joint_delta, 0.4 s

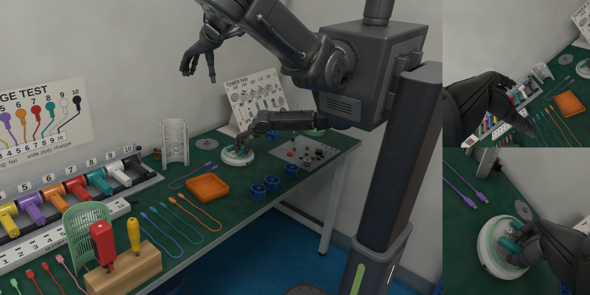R joints 20 10 -37 69 -5 -51 36, 546 -102 846, 0 -7 -100, 100 6 0, 21, tips 13 23 104, 20 56 105, 5 56 105, -9 34 55, -18 32 50. L joints -5 123 15 138 83 -51 68, 415 255 1286, 0 0 -100, -100 0 0, 81, tips 13 10 103, 18 -89 104, 3 -90 105, -11 -90 102, -24 -88 86. Torso joints 914. Base. Camera -315 904 1582, 62 -62 -48, -70 -71 2

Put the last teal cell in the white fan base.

R513475480487414442521499i500500501m500500499r500500500l501500499 B500500500
